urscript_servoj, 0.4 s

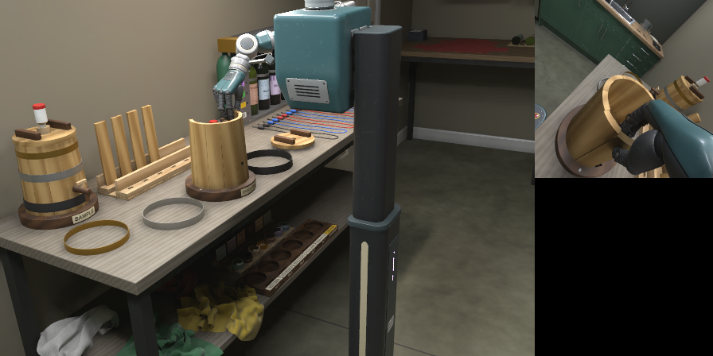R joints 90 70 -103 113 117 -50 -57, 434 -167 213, 2 5 -100, 8 100 5, 9, tips 15 31 125, 25 55 126, 7 56 126, -10 43 56, -22 42 51. Torso joints 840. Base. Camera -526 1222 676, 48 -79 -37, -86 -50 -4
servoj([1.5634, 1.2212, -1.7997, 1.9703, 2.0475, -0.8795, -0.9963])
rq_move(231)
set_thumb([0.015, 0.031, 0.125])
set_index([0.025, 0.055, 0.126])
set_middle([0.007, 0.056, 0.126])
set_ring([-0.010, 0.043, 0.056])
set_little([-0.022, 0.042, 0.051])
set_torso([0.840])
set_base([0.000, 0.000, 0.0000])

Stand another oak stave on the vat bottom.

servoj([1.6038, 1.2291, -1.7668, 1.9820, 2.0548, -0.9213, -0.9369])
rq_move(208)
set_thumb([0.015, 0.026, 0.125])
set_index([0.024, 0.063, 0.126])
set_middle([0.006, 0.063, 0.126])
set_ring([-0.010, 0.042, 0.057])
set_little([-0.021, 0.041, 0.052])
set_base([0.000, 0.000, 0.0001])
